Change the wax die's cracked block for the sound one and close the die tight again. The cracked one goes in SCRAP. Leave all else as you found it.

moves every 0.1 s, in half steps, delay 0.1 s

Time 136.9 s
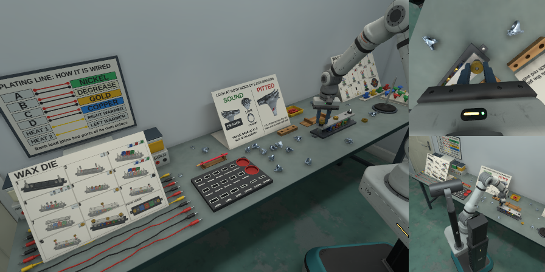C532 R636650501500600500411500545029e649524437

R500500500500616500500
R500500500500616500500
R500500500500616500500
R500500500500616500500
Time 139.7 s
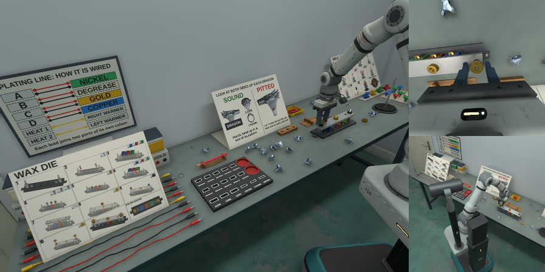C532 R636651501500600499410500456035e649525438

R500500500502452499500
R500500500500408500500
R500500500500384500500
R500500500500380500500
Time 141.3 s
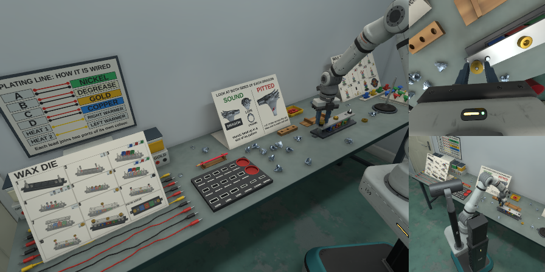C532 R636651501500600500595500531035e649524437

R500500500500380500500
R500500500500380500500
R500500500500378500500
R500500500499378498500
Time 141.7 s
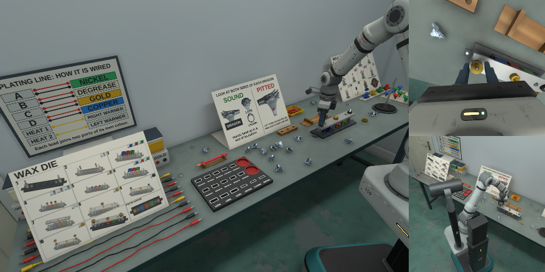C532 R636651501500600500539500592035e649525438

R500500500501380497500
R500500500500388500500
R500498500500426500500
R500500500500470500483
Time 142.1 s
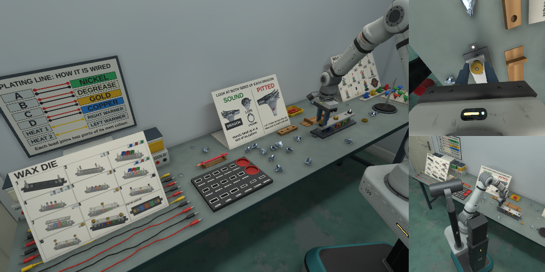C532 R636651501500600500460500592035e649525438

R500500500
hold
hold
hold
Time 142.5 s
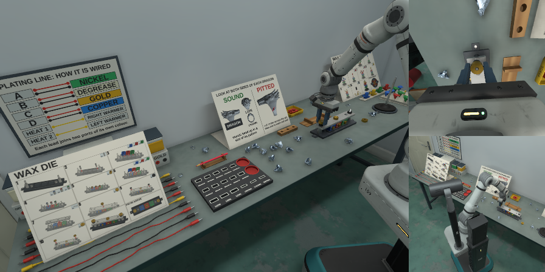C532 R636651501500600500455500589029e649525438

hold
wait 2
R500500500500548500500
R500500500500596500500
R500500500500620500500
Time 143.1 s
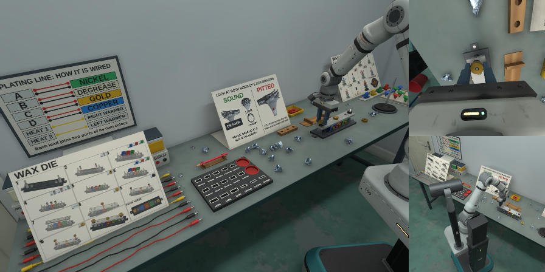C532 R636651501500600500485500599029e649525438

R500500500501620502500
R500500500501620502500
R502500499500620500500
R502500499500620500500
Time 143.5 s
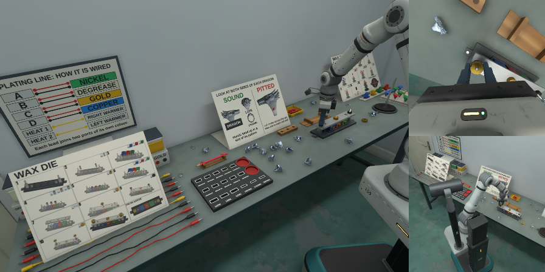C532 R636651501500600500565500576029e649525438

R501500497500622500500
R499500498500622500500
R499500498500620500500
R499500498501620502500
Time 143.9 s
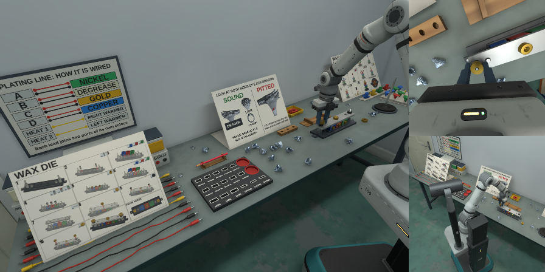C532 R636651501500600500600500501029e649525438

R499500498501622502500
R499500498501622502500
R499500498501620502500
R499500498501620502500
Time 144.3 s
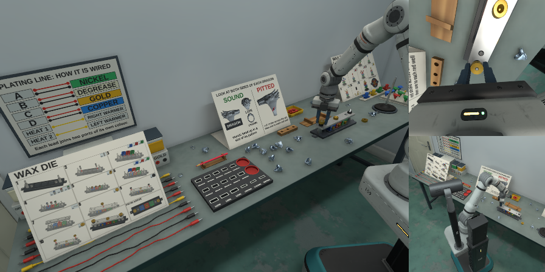C532 R637651501501600500566500425029e649525438

R497500499501620502500
R497500499501622502500
R497500499501622502500
R497500499501620502500
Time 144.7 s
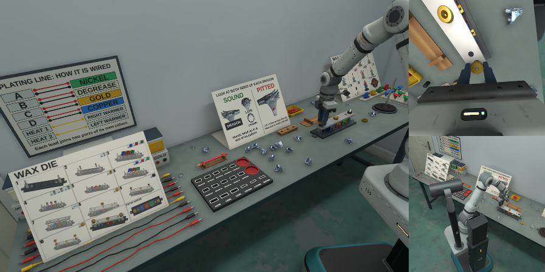C532 R637651501501600499486499401029e649525438

R497500499501620502500
R498500501503620501500
R498500501503614501510
R498500501503574501506
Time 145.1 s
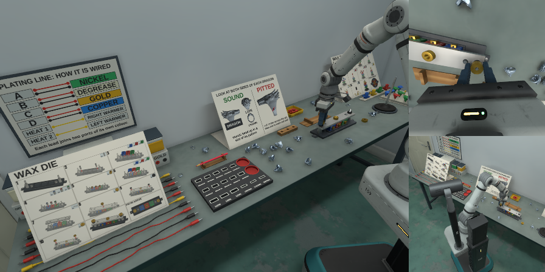C532 R637651501500600499417500444029e649525438

R498500501500530500500
hold
R500500500500492500500
R500498500502452499500
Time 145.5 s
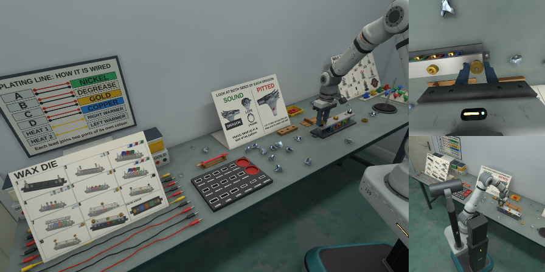C532 R636651501500600499411500454035e649525438

R500498500502408499500
R500500500500384500500
R500500500500380500500
R500500500500380500500
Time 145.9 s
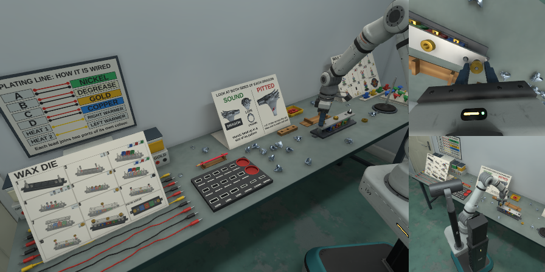C532 R636651501500600500465500407035e649525438

R500500500499378498500
R500500500499378498500
R500500500500380500500
R500500500500380500500
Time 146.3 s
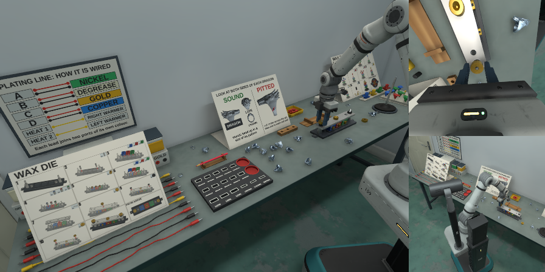C532 R636651501500600500548500412035e649525438

R500500500499380498500
R500500500499378498500
R500500500500378500500
R502500499500380500500
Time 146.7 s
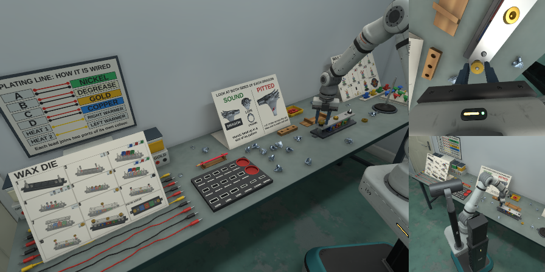C532 R636651501500600500598500479035e649525438

R500500500499380498500
R500498500499380498500
R500498500500378500500
R500500500500380500500
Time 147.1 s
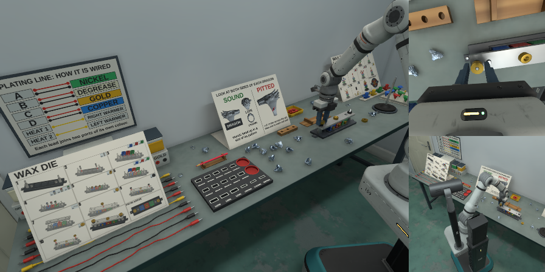C532 R636651501500600500580500560035e649525438

R500500500500380500500
R500500500499380498500
R500500500500378500500
R500500500500378500500
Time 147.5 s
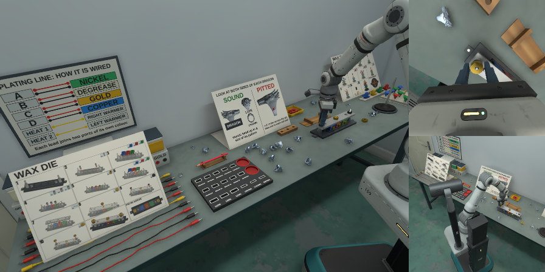C532 R636651501500600500507500600035e649525438

R500500500500388500500
R500500500502428499500
R500500500502470499483
hold
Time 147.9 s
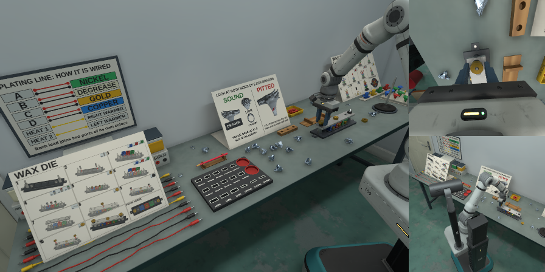C532 R636651501500600500455500589035e649525438

hold
hold
hold
hold
R500500500500508500500
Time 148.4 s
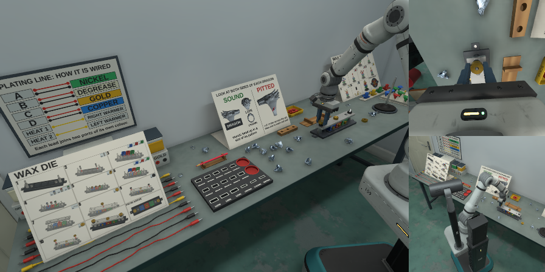C532 R636651501500600500455500589029e649525438

R500500500500548500500
R500500500500592500500
R500500500499616503500
R500500500501620502500
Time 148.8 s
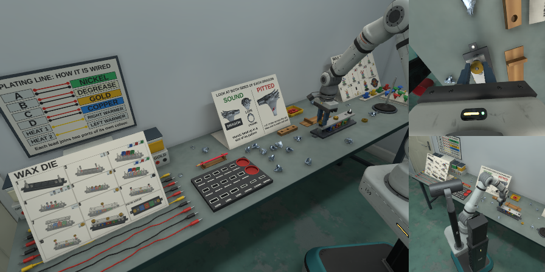C532 R636651501500600500496500600029e649525438

R500500500500620500500
R500500500500620500500
R500500500500620500500
R500500500501622502500
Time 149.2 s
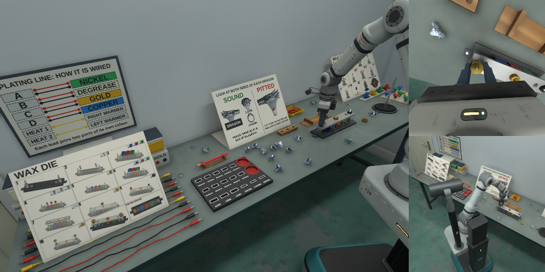C532 R636651501500600500572500569029e649525438

R500500500501622502500
R500500500501620502500
R500500500500620500500
R500500500501622502500
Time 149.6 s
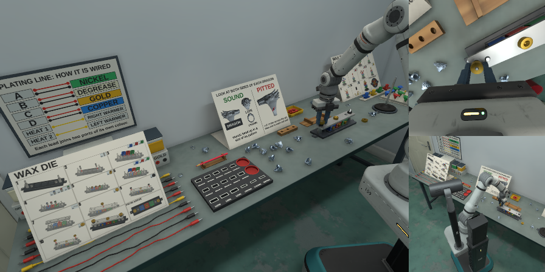C532 R636651501500600500600500491029e649525438

R500500500501622502500
R500500500501620502500
R499500498499620503500
R500500500501622502500
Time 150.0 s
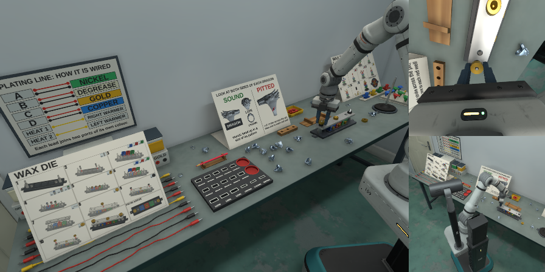C532 R636651501501600500558500419029e649525438

R500500500501622502500
R500500500501620502500
R500500500501620502500
R500500500500622500500
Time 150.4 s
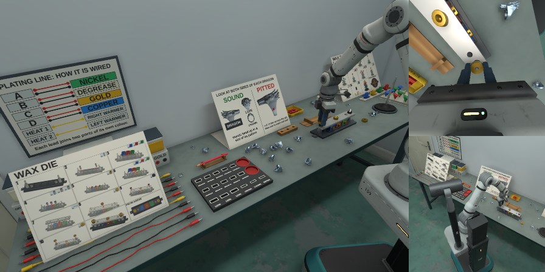C532 R636651501500600500476499403028e649525438

R500500500500622500500
R500500500500612500500
R500500500500572500500
R500500500500530500500
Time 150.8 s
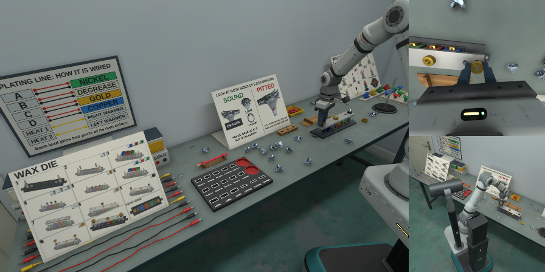C532 R636651501500600500413500450028e649525438

hold
hold
R500500500500500500510
R500500500500500500506
hold
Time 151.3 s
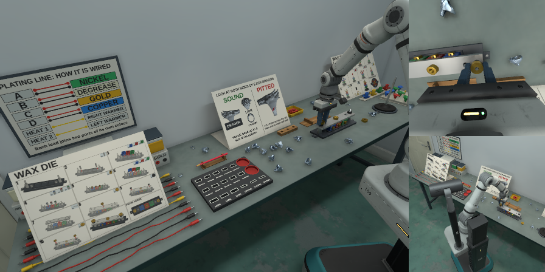C532 R636651501500600500411500455028e649525438

hold
R500500500500492500500
R500500500500452500500
R500500500502410499500
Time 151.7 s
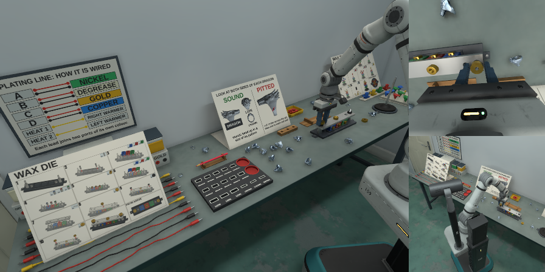C532 R636651501500600500413500451034e649525438

R500498500502386499500
R499498498500382500500
R500500500499380498500
R500500500499380498500
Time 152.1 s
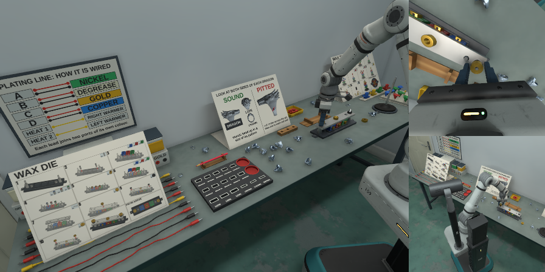C532 R636651501500600500474500404034e649525438

R500500500500380500500
R500500500500382500500
R500500500500382500500
R500500500499382498500
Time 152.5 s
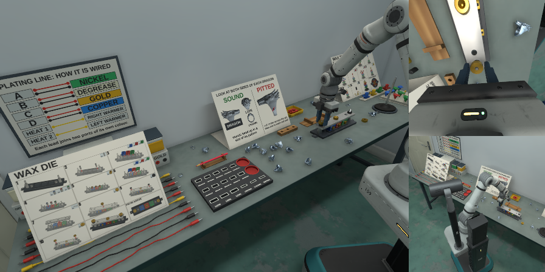C532 R636651501500600500555500416034e649525438

R500500500499380498500
R500500500499380498500
R500500500500380500500
R500500500500382500500
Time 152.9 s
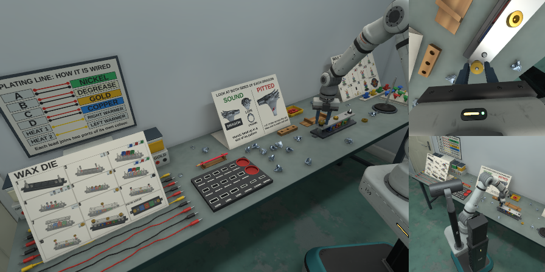C532 R636651501500600500599500486034e649525438

R500498500500382500500
R500498500499380498500
R500500500499380498500
R500500500500380500500
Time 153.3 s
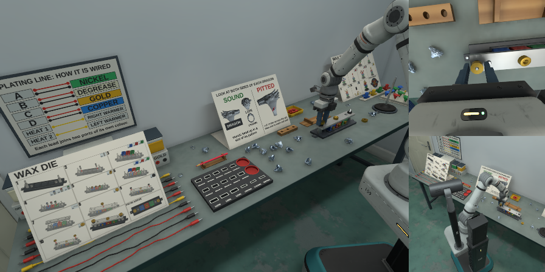C532 R636651501500600500576500565034e649525438

R500500500500382500500
R500500500500382500500
R500500500500380500500
R500500500500380500500
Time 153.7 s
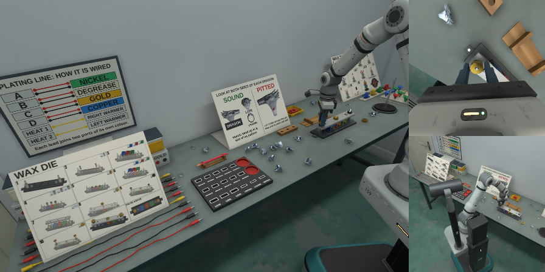C532 R636651501500600500502500600034e649525438

R500498500502382499500
R500500500502382499500
R500500500500380500500
R500500500499388498500
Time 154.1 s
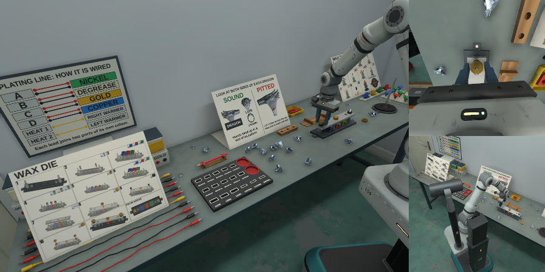C532 R636651501500600500427500568034e649525438

R500500500500428500500
R499500498500472500484
hold
R500500500500500500500
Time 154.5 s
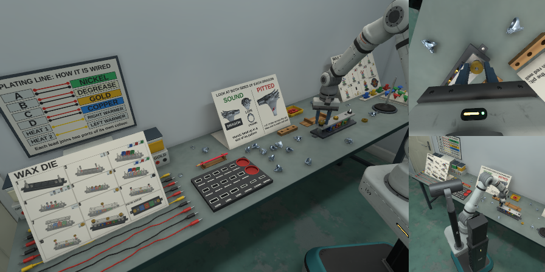C532 R636651501500600500405500531034e649525438

hold
hold
hold
R500500500500508500500
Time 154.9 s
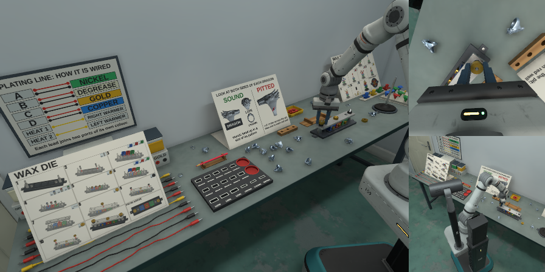C532 R636651501500600500405500531028e649525438

R500500500500544500500
R500500500500584500500
R500500500500606500500
R500500500500610500500
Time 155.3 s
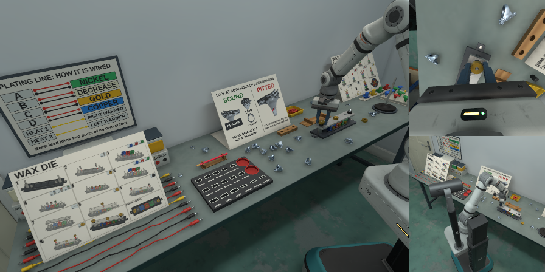C532 R636651501500600500431500572028e649525438

R500500500500610500500
R500500500500610500500
R500500500501610502500
R500500500501610502500
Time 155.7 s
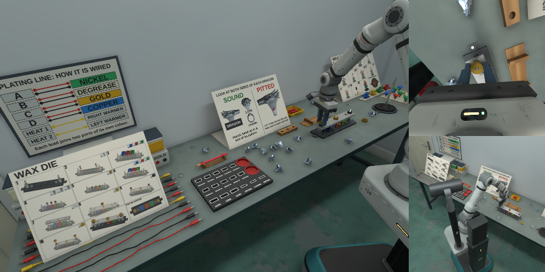C532 R636651501500600500502500600028e649525438

R500500500500612500500
R500500500500612500500
R500500500500610500500
R500500500500610500500
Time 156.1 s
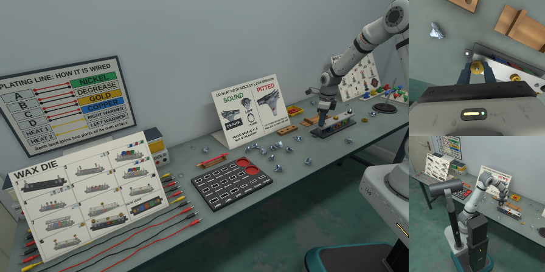C532 R636651501500600500572500569028e649525438

R499500498500610500500
R499500498500610500500
R499500498500610500500
R499500498500608500500
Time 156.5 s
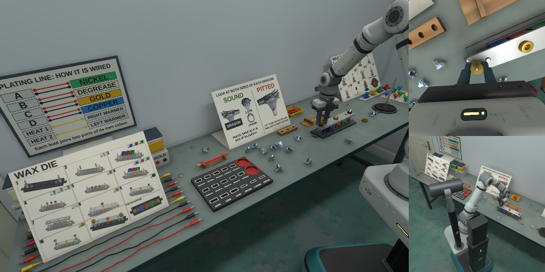C532 R636651501500600500600500498028e649525438

R499500498500588500500
R499500498500566500500
R499500498500554500500
R499500498500552500500
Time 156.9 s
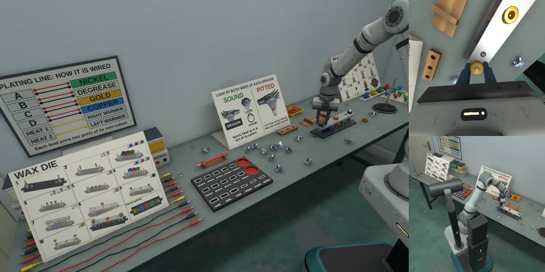C532 R636651501500600500585500448028e649525438

R499500498501550502500
R499500498501550502500
R499500498500550500500
R499500498500550500500
